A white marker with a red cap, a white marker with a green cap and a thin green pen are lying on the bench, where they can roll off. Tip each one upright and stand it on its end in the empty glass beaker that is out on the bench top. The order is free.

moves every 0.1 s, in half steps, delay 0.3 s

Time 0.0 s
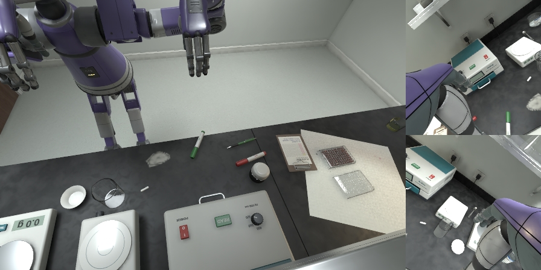C555 R416568339500600500522500402096t515488623i521606624m504606625r487607622e340532340 L500572362500600500478500598096t515512623i521394624m504394625r487393622e517576434

hold
Lm500502500
Li498500500m500519499r500511501
Li496500500m500544485r500542494
Li495500500m501555462r502563467
Lm502541456r503551448
Li498500500m502518469r503524456
Lm501504487r501504478
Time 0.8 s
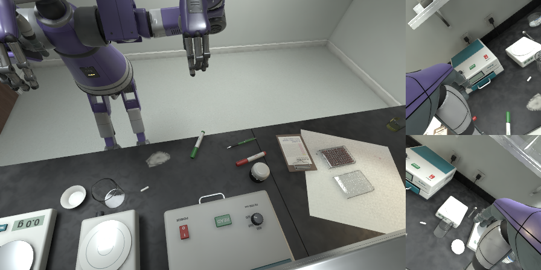C555 R416568339500600500522500402096t515488623i521606624m504606625r487607622e340532340 L500572362500600500478500597086t515512623i518395624m504427618r487422620e517576434

Lm500501494r500501493
Li500501500m500500495r500499495
L514504497500498500500t500494501i500506501r500499497
L534510489500496500500t500489501i500511501
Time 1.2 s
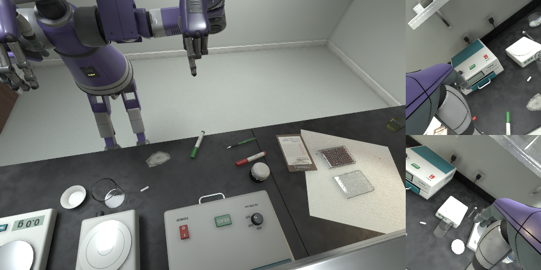C555 R416568339500600500522500402096t515488623i521606624m504606625r487607622e340532340 L500572362500600500478500597071t515512623i516395624m506456578r490461569e517576434

L557522482500494500500t500488501i500514498
L574534478500492500500t500489499i499514492
L589550472500492500500t500489494i500514485e501560473
L596560469500492500500t500487485i501512485e498556482
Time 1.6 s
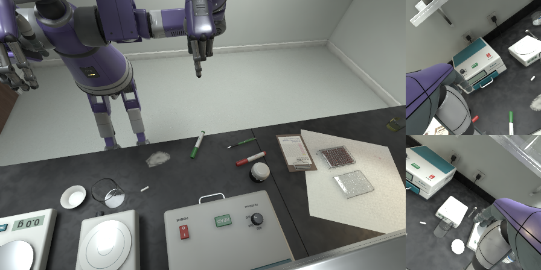C555 R416568339500600500522500402096t515488623i521606624m504606625r487607622e340532340 L507574360500600500475500597055t515502624i516407625m506456574r490460566e518581432

L597568471501492498500t500489484i501510491e496550488
L597574471501494498500t501491488i501503497e494548487
L596578470499494497500t500496495i500504500
L593584472499494497500t500497498
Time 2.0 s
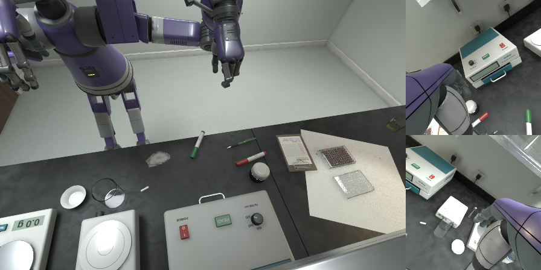C555 R416568339500600500522500402096t515488623i521606624m504606625r487607622e340532340 L524584355499600500470500596033t516488615i516423609m506456574r490460566e518590428

L589588472501494498500t500496500i500501500
L583588475501494498500t501494499i501505498m500500499r500500499
L582594474499494497500t500498500i500501500m500501500r500500499
L576596476499494497500i500503499
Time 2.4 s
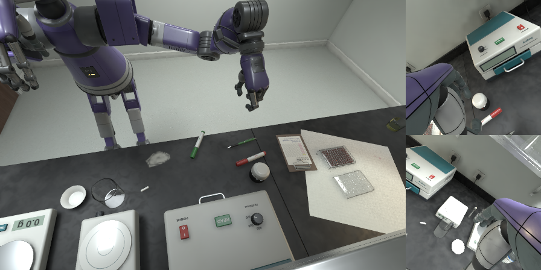C555 R416568339500600500522500402096t515488623i521606624m504606625r487607622e340532340 L546604349499600500466499594024t516481607i516428608m506456574r490460566e517601425

L569604478499494497500t500495499i501506498m500500498r500500498
L564606481499494497500t501500500i500500499m500499500r500500501
L555608482499494497500t501500500i500497501m500500501r500500501
L546598485i499495502
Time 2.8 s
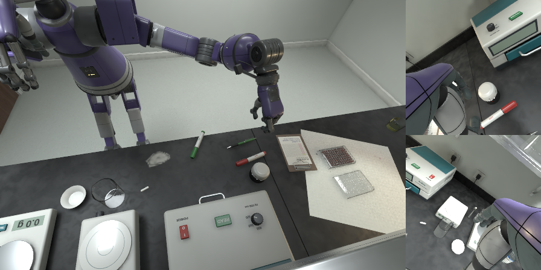C555 R416568339500600500522500402096t515488623i521606624m504606625r487607622e340532340 L562624344499600500462499593018t516478606i517432607m506457574r490460565e515606421

L534590487499496497500
L527578490501496498500
L517560493
L511542498
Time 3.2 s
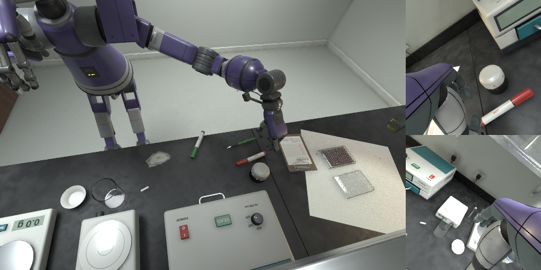C555 R416568339500600500522500402096t515488623i521606624m504606625r487607622e340532340 L571643341499600500460500591019t517477606i517429608m506457574r490460566e513610416

L504524499498498499500
L503508499
hold
hold
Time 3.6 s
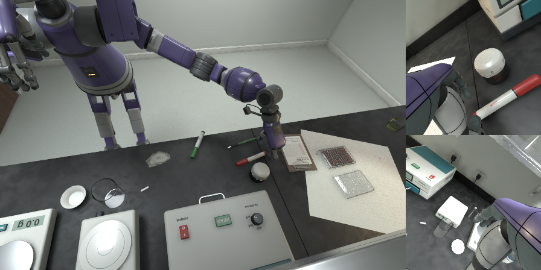C555 R416568339500600500522500402096t515488623i521606624m504606625r487607622e340532340 L574655340500600500458500591019t517477606i517428608m506457575r490460566e511614411

L500502500
L500516500
L503530499
L503536499
L501532498
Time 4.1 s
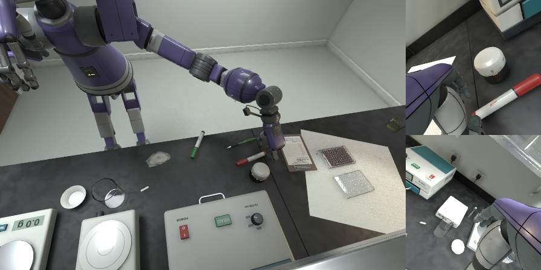C555 R416568339500600500522500402096t515488623i521606624m504606625r487607622e340532340 L575656340500600500458500591019t517477606i517428608m506457575r490460566e511614411

L500528500
L500518500
L500510500
hold
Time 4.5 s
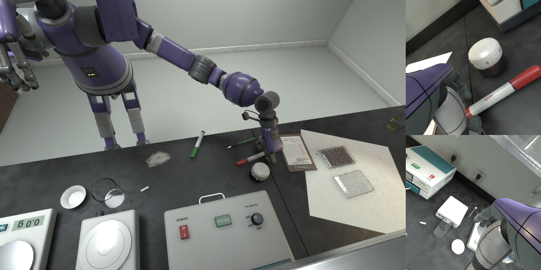C555 R416568339500600500522500402096t515488623i521606624m504606625r487607622e340532340 L575663340500600500458500591019t517477606i517428608m506457575r490460566e510616409

hold
hold
L498502499t500495500i500505500
L498500499
hold
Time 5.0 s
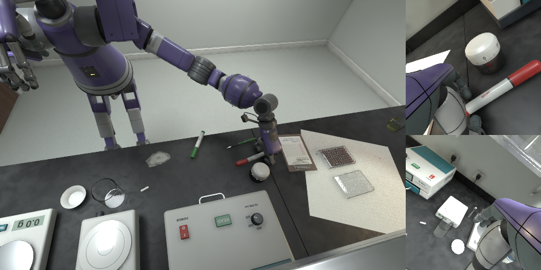C555 R416568339500600500522500402096t515488623i521606624m504606625r487607622e340532340 L575664340500600499458501591019t517477606i517429607m506457575r490460566e510617409

Li500504501
Lt500499500i500504501
Lt501498500i501505500
Lt501497500i501505500
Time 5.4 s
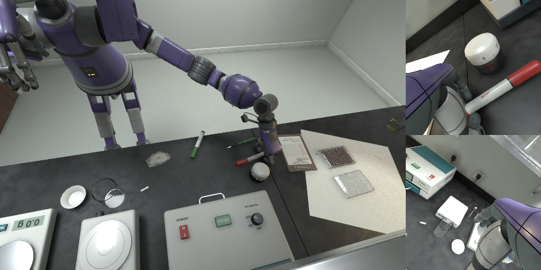C555 R416568339500600500522500402096t515488623i521606624m504606625r487607622e340532340 L575664340500600500458500591012t517473606i517433607m506457574r490460566e510617409

Lt500496500i500505500
Li500505500
Lt500499500i501505500
Lt500499499i500502499m500500499
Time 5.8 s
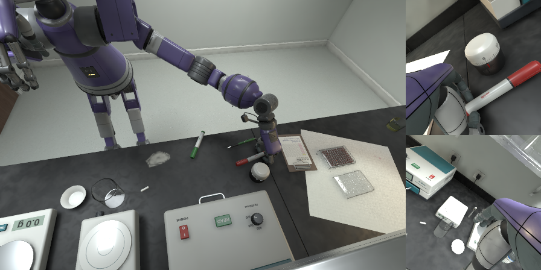C555 R416568339500600500522500402096t515488623i521606624m504606625r487607622e340532340 L575664340500600500458500591007t518470606i518439608m506457574r490460566e510617409

Lt501496497i501504497m500500497r500500497
Lt501493496i501506496
L500500500m500500497r500500497
L500494500t500493498i501508497m500500497r500500497
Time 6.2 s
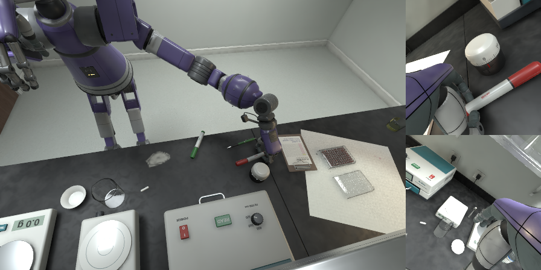C555 R416568339500600500522500402096t515488623i521606624m504606625r487607622e340532340 L575664340500600500458500591005t518469607i518441608m506457574r490460566e510617409

L500488500t500494498m500500497r500500497
L502482501m500500497r500500497
L502476501i502509496m500500497r500500497
L500470500
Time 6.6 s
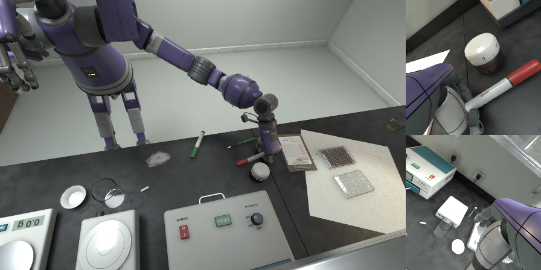C555 R416568339500600500522500402096t515488623i521606624m504606625r487607622e340532340 L575664340500600500458500591003t518467606i518441608m506457570r490460562e510617409

L500466500m500500497r500499497
L500468500
L500474500
L500486500m500499498r500499499
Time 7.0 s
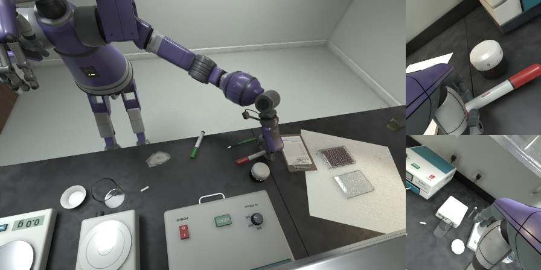C555 R416568339500600500522500402096t515488623i521606624m504606625r487607622e340532340 L575658340500600500458500591003t518467606i519441608m506457567r490459558e511615410

hold
L500500500
hold
L498498499501502498500
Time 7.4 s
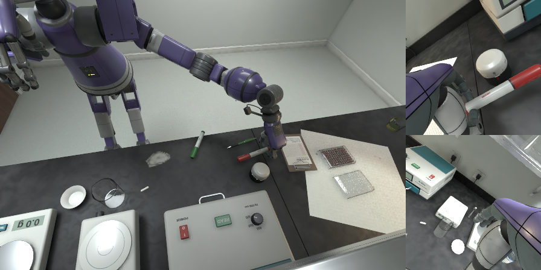C555 R416568339500600500522500402096t515488623i521606624m504606625r487607622e340532340 L575654340500600500458500591003t518467606i519441608m506456564r490458556e512613411

L489486496501504492500
L477472494497508484500
L460458488495512477500
L443448482496516471500
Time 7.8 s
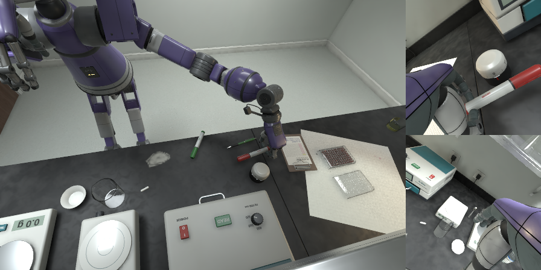C555 R416568339500600500522500402096t515488623i521606624m504606625r487607622e340532340 L574653339502600500459501591004t518467606i519441608m506456563r490458556e512614412

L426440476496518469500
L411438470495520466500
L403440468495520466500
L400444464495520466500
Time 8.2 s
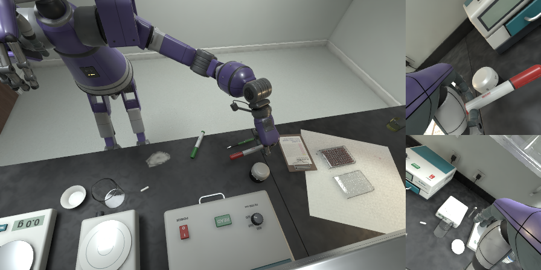C555 R416568339500600500522500402096t515488623i521606624m504606625r487607622e340532340 L564642335522597496470511595004t518467606i519441608m506456563r490458556e511616423

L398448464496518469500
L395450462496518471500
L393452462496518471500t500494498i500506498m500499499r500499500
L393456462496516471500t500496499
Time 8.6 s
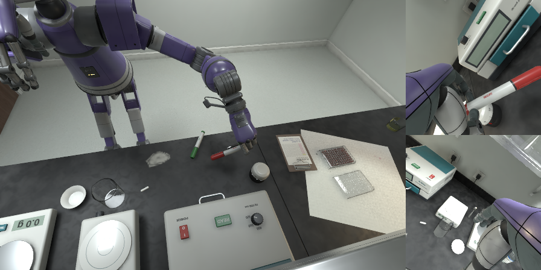C555 R416568339500600500522500402096t515488623i521606624m504606625r487607622e340532340 L544630328545589488487519597000t518465605i520446606m506456563r490458556e511616426

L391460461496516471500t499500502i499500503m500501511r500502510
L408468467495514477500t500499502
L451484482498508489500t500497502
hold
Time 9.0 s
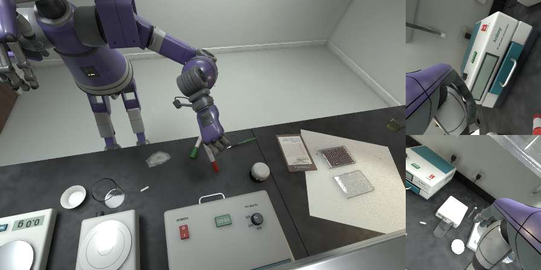C555 R416568339500600500522500402096t515488623i521606624m504606625r487607622e340532340 L522620319561576480503523597000t518461605i519449606m506456564r490458558e511617419

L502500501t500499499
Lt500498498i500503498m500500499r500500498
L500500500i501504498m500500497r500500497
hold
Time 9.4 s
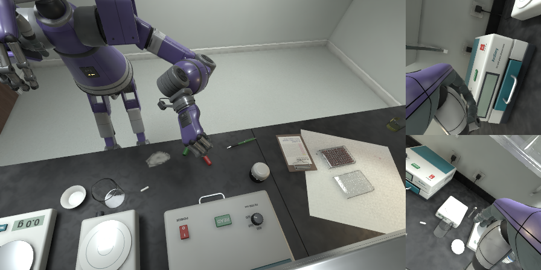C555 R416568339500600500522500402096t515488623i521606624m504606625r487607622e340532340 L515617317565573477508524597000t517460607i519448608m506457574r490460566e510618415

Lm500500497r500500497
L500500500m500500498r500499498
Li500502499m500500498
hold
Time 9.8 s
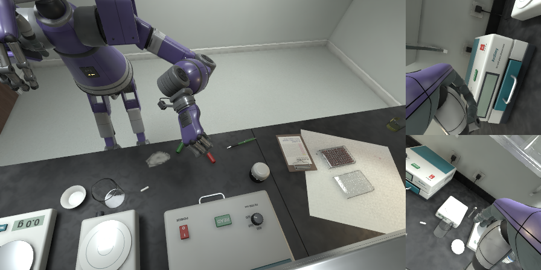C555 R416568339500600500522500402096t515488623i521606624m504606625r487607622e340532340 L515617317564573477508524597000t517460606i520449608m507457570r490459562e510618415

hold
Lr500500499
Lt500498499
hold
